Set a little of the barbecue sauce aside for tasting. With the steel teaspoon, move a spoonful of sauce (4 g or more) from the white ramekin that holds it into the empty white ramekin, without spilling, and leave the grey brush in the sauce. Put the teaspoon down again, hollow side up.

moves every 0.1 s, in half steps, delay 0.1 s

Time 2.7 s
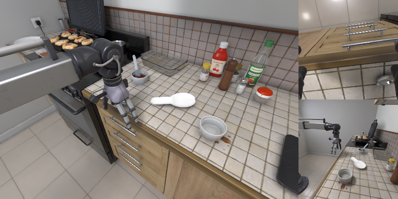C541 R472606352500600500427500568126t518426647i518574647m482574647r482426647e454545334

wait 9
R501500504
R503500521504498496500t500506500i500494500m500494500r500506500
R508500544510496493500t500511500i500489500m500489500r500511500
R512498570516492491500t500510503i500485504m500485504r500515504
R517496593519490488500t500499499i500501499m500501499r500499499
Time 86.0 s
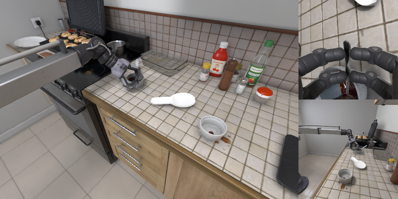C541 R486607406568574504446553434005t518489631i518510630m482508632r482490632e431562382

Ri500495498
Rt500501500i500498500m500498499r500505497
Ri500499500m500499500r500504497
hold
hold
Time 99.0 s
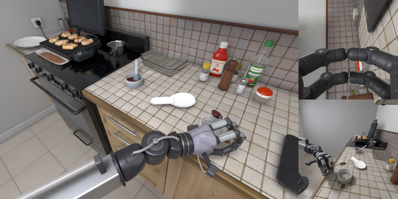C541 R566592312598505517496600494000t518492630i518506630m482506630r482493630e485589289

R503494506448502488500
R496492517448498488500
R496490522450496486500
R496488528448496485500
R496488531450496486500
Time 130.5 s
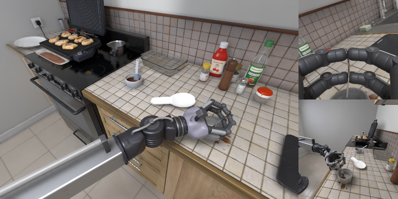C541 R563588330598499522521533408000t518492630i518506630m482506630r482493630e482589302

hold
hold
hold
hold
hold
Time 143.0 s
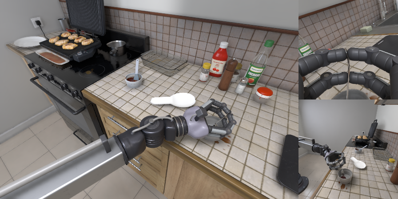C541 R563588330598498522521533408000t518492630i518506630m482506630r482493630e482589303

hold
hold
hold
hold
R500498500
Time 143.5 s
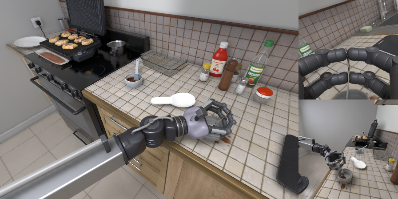C541 R563588330598498522521533408000t518492630i518506630m482506630r482493630e482589303

R500490500e501488499
R500476500e501474499
R500460500e501462499
R500450500e500456500
R500444500e500456500
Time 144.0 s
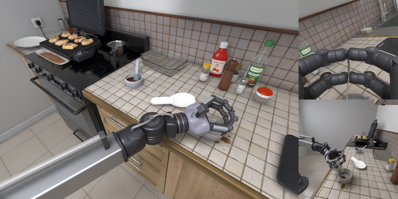C541 R563583330598498522521533408000t518492630i518506630m482506630r482493630e482584303

R500446500e500456500
R500448500e501458499
R500452500e501458499
R500452500e500456500
R500452500e500456500
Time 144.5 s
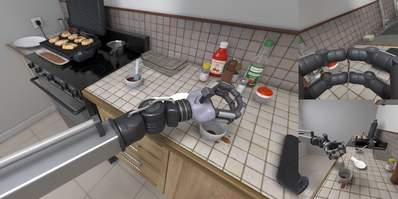C541 R563569330598496522522533408000t518492630i518506630m482506630r482493630e482571303

R500456500e500456500
R500468500e500460500
R500482500e500476500
hold
hold
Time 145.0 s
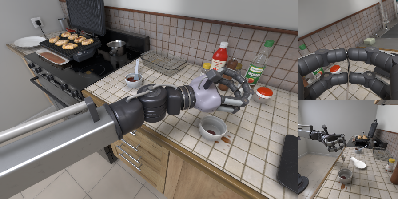C541 R563560330598498522521533408000t518492630i518506630m482506630r482493630e482561303

hold
hold
R502504487513504505500
R504512472529510511500
R509524457546514520500
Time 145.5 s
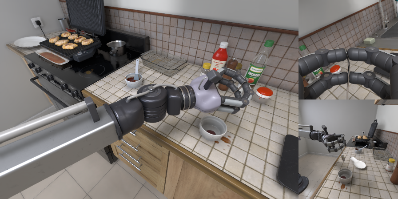C541 R563561328598499520518539410000t518492630i518506630m482506630r482493630e482561302

R511538447561518528500
R510548445568520533500
R508552449572518534500
R505552461571516533500
R500552470568514533500
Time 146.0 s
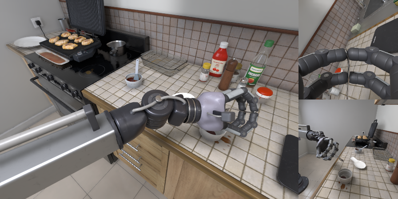C541 R566572314598518509489585448000t518492630i518506630m482506630r482493630e485561295

R498546483565512530500
R492542491562510530500
R478540509548504529500
R461538528534498526500
R440528550520492519500
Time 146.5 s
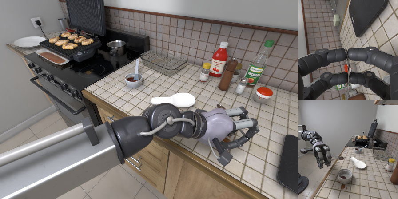C541 R563583312592536515464593497000t518492630i518506630m482506630r482493630e485561290

R422520563509488513500
R415514570504488510500
R413514574502486509500
R415516573500486508500
R416518571498486510500
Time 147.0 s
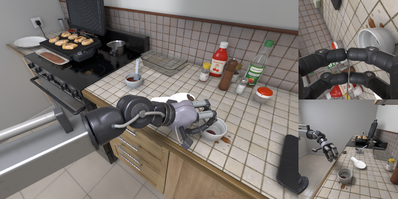C541 R543589329585545528452588503000t518492630i518506630m482506630r482493630e470561298

R419520569497486511500
R418524570494486514500
R419528569491486514500
R422530566489488515500
R426532562488488516500
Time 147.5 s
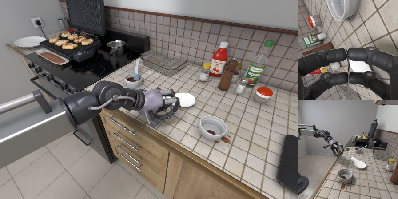C541 R520595348576555535444582492000t518492630i518506630m482506630r482493630e455561310

R426536562485488519500
R432542556482488522500
R440548550478490526500
R450552540473492530500
R460550531470494530500
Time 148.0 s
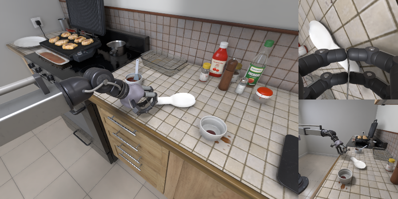C541 R501606364560573532431568474000t518492630i518506630m482506630r482493630e446561326

R474542521473498527500
R487530509481500523500
R497518503486500518500
R499512501491500511500
R499506501494500505500
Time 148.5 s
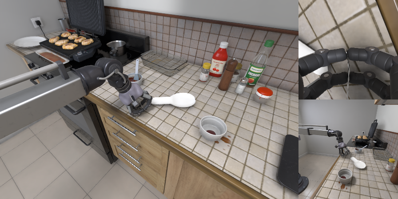C541 R494616369540590515419542460000t518492630i518506630m482506630r482493630e453561341

hold
R501500499
hold
hold
Rt501505496r500509495
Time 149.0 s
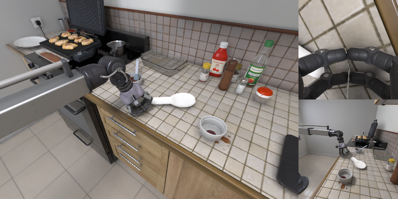C541 R493617368538591514418540459000t518492630i518506630m482506630r482493630e453561342

hold
R500502500
R500506500
R500508500
R500508500
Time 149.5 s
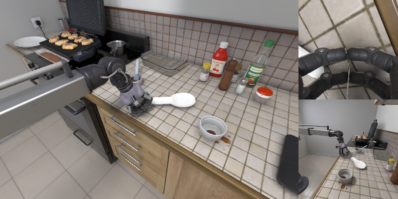C541 R494618368538591514418541459000t519492629i518506629m482506630r482493630e453562342

R500506500
R500506500
R500504500
hold
hold
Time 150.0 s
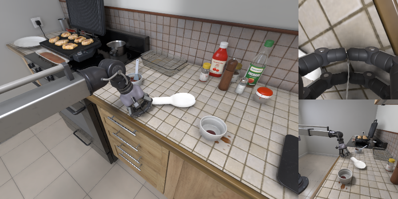C541 R493619368538591514418541459000t519492629i518506629m482505630r482492630e453563342

R500500500
hold
hold
hold
Rt500503499i500496498m500495498r500506497
